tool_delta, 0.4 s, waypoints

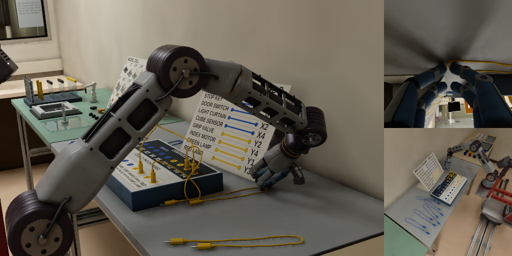R 169 483 1342, -40 71 58, -83 -1 -56, 4, tips 18 -9 147, 18 11 147, -18 12 146, -18 -10 147. Base. Camera 510, -1 23 97, 100 6 0

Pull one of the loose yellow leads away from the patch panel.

R504502496500500500496t500504500i500495500m500494500r500504500 B500500500
